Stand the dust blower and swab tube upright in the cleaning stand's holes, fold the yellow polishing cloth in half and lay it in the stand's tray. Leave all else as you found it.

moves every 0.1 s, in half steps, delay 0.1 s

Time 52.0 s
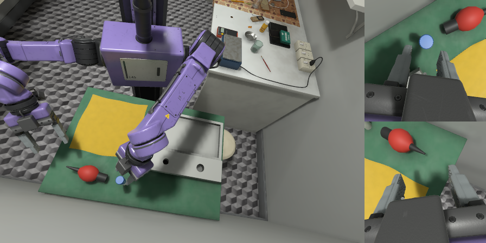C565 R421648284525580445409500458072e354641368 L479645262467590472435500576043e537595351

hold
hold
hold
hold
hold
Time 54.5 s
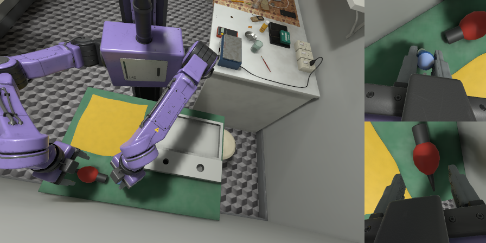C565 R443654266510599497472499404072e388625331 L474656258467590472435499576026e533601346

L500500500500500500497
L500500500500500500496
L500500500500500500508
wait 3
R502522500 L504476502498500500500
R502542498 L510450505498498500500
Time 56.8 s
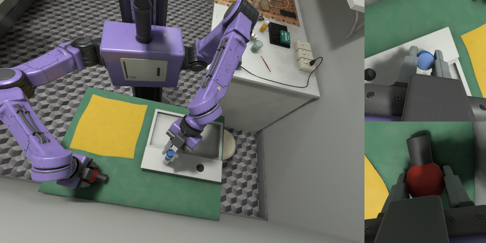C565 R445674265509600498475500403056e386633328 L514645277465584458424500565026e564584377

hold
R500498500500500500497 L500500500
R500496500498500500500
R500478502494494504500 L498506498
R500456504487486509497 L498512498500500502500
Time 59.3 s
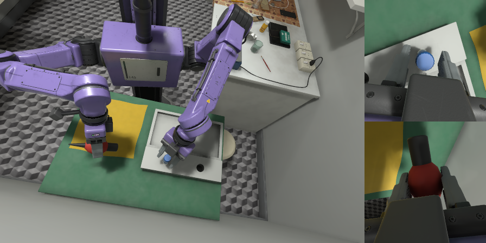C565 R455646282488590457531463413049e386619334 L512654276471590467423499564047e558585370

R512498505494494504500 L509478513
R525496511489486509500 L523456523500502500500
R543492520483478515500 L548436537500508496500
R553490527479472517500 L572434542502516494500
R559490525477470519500 L596450542505526488500
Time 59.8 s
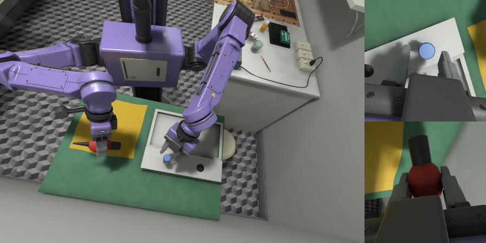C565 R460645284487586450541459419049e389618333 L517647280471590468425500566047e563583377

R559492525475468519500e533494486 L612468534507532486500
R561492524475468521500e537494484 L620482531507538482500
R561492525475468519500e537498484 L623486529507540482500
R563490526477468519500 L623486529507540482500e566530510
R565490524477468519500 L624486531507540482500e562532508
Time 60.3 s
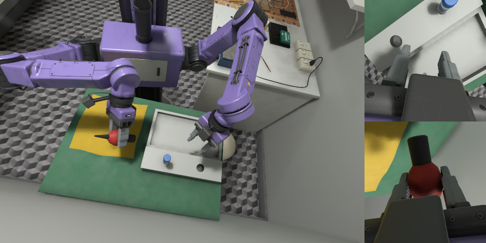C565 R473643290490573432565453440049e397616330 L542640287474594478445504583047e578588381

R569492520475470521500 L625486529507540480500e554530507
R573494516475470521500 L621488529507538480500
R577494514475468519500 L603490524505532484500
R579494513477468519500e559508481 L581492519505526488500
R586494509477468519500e563514480 L547494511502516492500
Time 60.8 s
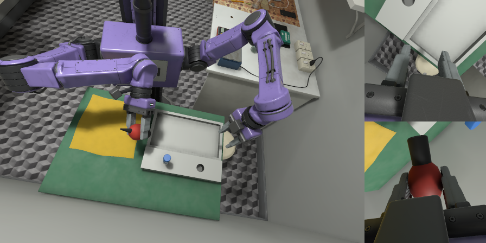C565 R490642294498558418584456467049e409616327 L567637293482598489471506595047e588593383

R590494505475468519500e567520480
R596496501475468519500e569526480 L506500500
R598496498475468519500e569534480
R601498492475468519500e567538482
R603500484475468519500e565538486
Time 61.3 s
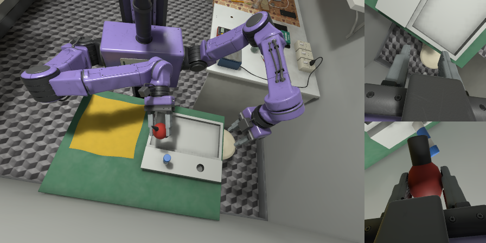C565 R510641294511542410594467495049e425621322 L572637294484598490476506597047e588594383

R602504474475468521500e557538489
R598506464475468521500e548534493
R595510447475468519500e538532494
R592514431475468519500e530528496
R587518417475468519500e526522497
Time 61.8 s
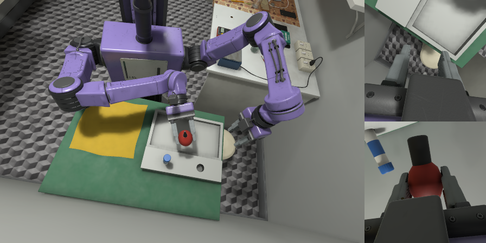C565 R533642286527528408596483523049e436628321 L572637294484598490476506597047e588594383

R579522412477468517500e524518499
R563522421481474515500e520512501
R546524438485480511500e516512501
R526530463492488506500e510514499
R511534481496494502500e504516496
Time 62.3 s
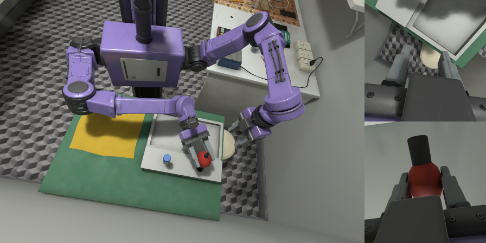C565 R548647270542519411591500542049e441632321 L572637294484598490476506597047e588594383

R502526492
hold
hold
hold
R500506500
R500514500
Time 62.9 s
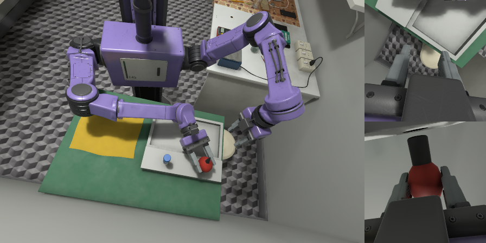C565 R549651268543518412590500544049e442633320 L572637294484598490476506597047e588594383

R498516502
R498512506
R496508504502500502500
R498510502504500504500
R500512496510500507500
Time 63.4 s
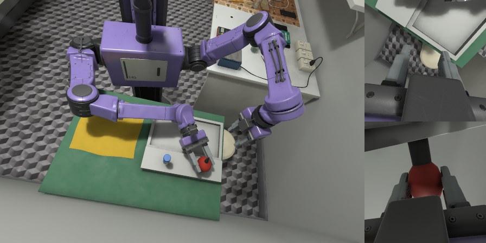C565 R549654269543519412590500544049e441634320 L572637294484598490476506597047e588594383

R504518494512500507500
R504522492514500505500e506508500
R504528494512500505500e506510500
R502528494510500505500e504514498
R500522496
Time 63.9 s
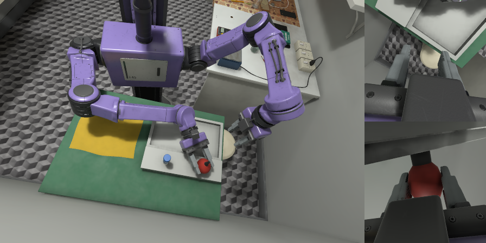C565 R549659268542529414590500544049e443635320 L572637294484598490476506597047e588594383

R500514498504500502500
hold
hold
hold
R500500500500500500527
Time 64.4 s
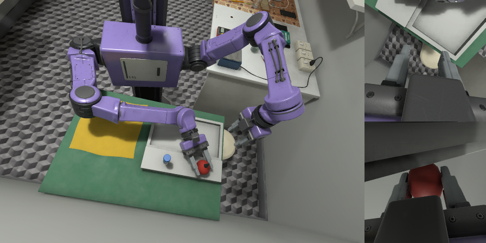C565 R549661267541531414590501544049e443636320 L572637294484598490476506597047e588594383

hold
hold
hold
hold
R498500500
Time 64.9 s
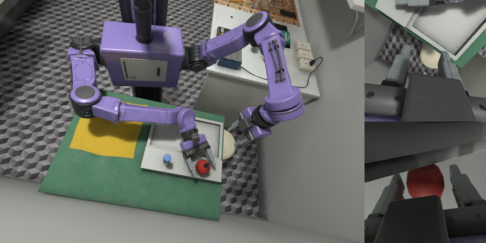C565 R549661267541531414590501544076e443636320 L572637294484598490476506597047e588594382

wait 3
R491480520 L490500503
R480458539 L480500505500502498500
R466432562500502498500e466462500 L466498506502504498500e496498498
R454424573504506496500e462460502 L456498507502506498500e494498496
R436434570510516493500e460464504 L447498509502508498500e492496498
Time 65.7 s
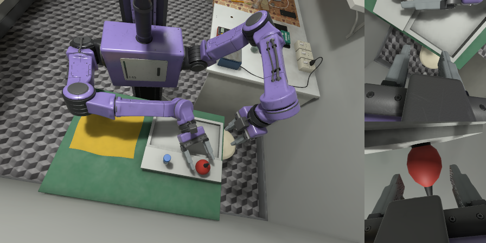C565 R544651276541531414590499543076e438630320 L567637295484598491477505597047e587593382

R423454558517526489500e462468504 L441500511500508496500e488492497
R413476545521532485500e466474504 L437500512500508496500e492496496
R414488535523536483500e468476504 L435500510500508496500e497500490
R416496531523536483500e470476506 L437502510502508496500e501506484
R418496529525538483500e471472508 L439502511502508498500e501506482
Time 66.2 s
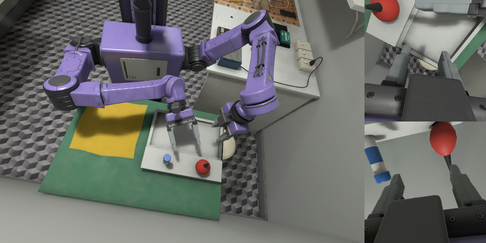C565 R526645287526540412596484521076e430624321 L553637298487599493484505599047e586593381

R416496529525538483500e467468512 L439504511502508498500e501506480
R416496529525538483500e465462516 L437504510500508498500e501506478
R416498529523538483500e463458520 L437508510500508496500e499508476
R416500531525538483500e461456524 L437510510502508496500e497508474
R416502529525538483500e456458526 L439512511502508498500e496508472
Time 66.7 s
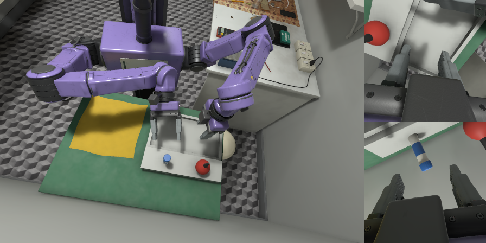C565 R508645294508554416595470490076e421616325 L540638300490599495490504599047e585594376

R416502529525538483500e452458527 L439512511502508498500e494508472
R418504527525538483500e450462529 L439514513500508498500e487502475
R418506527525538483494e448466531 L439516511500508496497e479496479
R416508527525538483500e444472531 L439518511500508496500
R416510527525538483496e440478531 L439520511502508498500
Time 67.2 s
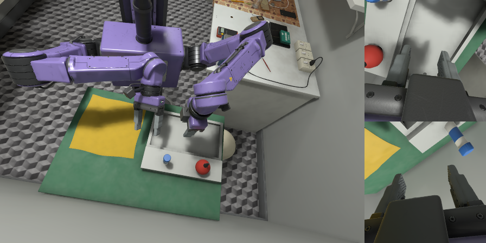C565 R490646300494568427583463459070e410609331 L526641302492600496496504600044e582594370

R416514525525538483500e438484529 L439520511502508498500
R419516523525538481496e436490530 L443522511502508498500
R421516524525536481500e436496530 L443522509500508498500
R419518523525536483496e434502530 L443524511500508498500
R419516523525536483500e434506532 L441524511500508498497
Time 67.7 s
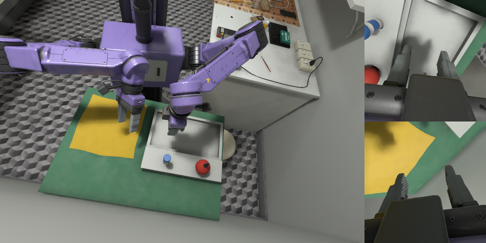C565 R472649305487581444562463431058e396607338 L513646305494600497502503600044e575592366

R419518523525538483496e434510532 L441526511502508496500
R421516524525538483500e434516534 L441524509502508496500
R421516524525536483495 L441524509502508496500
R423516524523536483500 L443524509500508498500
R423516524523536483496 L443524511500506498497
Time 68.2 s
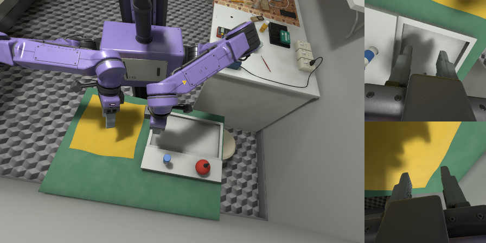C565 R454653311486592464536471411049e380611346 L500652307497600499509501600041e566591362

R425516524523536483500 L443526511500506498500
R425516522525536483494 L443526511500508498500
R425516522525536483500 L445530509500508498500
R425518522525536483500e443550543 L449532509502508498500
R425524524525536483500 L457534508502506498500
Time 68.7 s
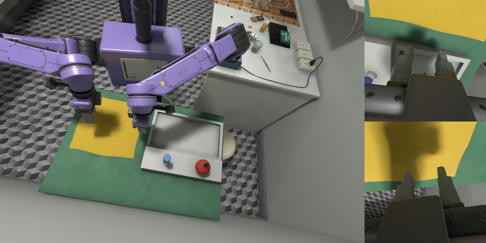C565 R437657316492598484506485401039e366619356 L488658309499600500514500599038e556591358

R429532522523536485500 L466532506
R439538519521530487500 L476526505500502498500
R453536515515524491500 L482520503
R473524509510514495500 L492512502500502500500
R488512503
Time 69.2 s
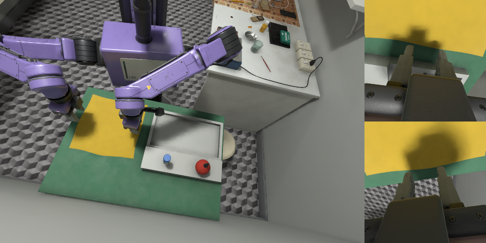C565 R425664320500600499484499401039e357631365 L482664310500600500516500599038e551592355

hold
hold
hold
R502520502 L498520504
R504540504 L500540506
